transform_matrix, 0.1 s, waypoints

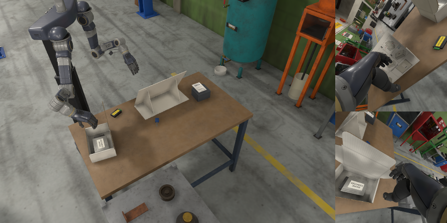R 323 -633 1114, 0 0 -100, 97 26 0, 55, tips 15 12 125, 21 83 126, 4 82 126, -13 82 121, -28 84 109. L 441 14 1057, 21 0 -98, -53 84 -11, 76, tips 15 -1 125, 21 -92 126, 4 -92 126, -13 -92 122, -28 -94 107. Base. Camera 940 -1585 2186, -10 71 -69, 99 11 -4
right matrix: -0.260 0.966 -0.001 0.323 0.966 0.260 0.005 -0.633 0.005 0.000 -1.000 1.114; gripper: 0.055; thumb: 0.015 0.012 0.125; index: 0.021 0.083 0.126; middle: 0.004 0.082 0.126; ring: -0.013 0.082 0.121; little: -0.028 0.084 0.109
left matrix: -0.819 -0.534 0.211 0.441 -0.546 0.838 0.000 0.014 -0.176 -0.115 -0.978 1.057; gripper: 0.076; thumb: 0.015 -0.001 0.125; index: 0.021 -0.092 0.126; middle: 0.004 -0.092 0.126; ring: -0.013 -0.092 0.122; little: -0.028 -0.094 0.107
base: 0.000 0.000 0.000

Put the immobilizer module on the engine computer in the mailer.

right matrix: -0.254 0.967 -0.001 0.341 0.967 0.254 0.004 -0.621 0.004 0.000 -1.000 1.164; gripper: 0.043; thumb: 0.016 0.024 0.123; index: 0.021 0.077 0.125; middle: 0.004 0.078 0.125
left matrix: -0.779 -0.602 0.176 0.416 -0.610 0.792 0.009 -0.029 -0.145 -0.101 -0.984 1.037; index: 0.021 -0.093 0.126; middle: 0.004 -0.092 0.125; little: -0.027 -0.093 0.108
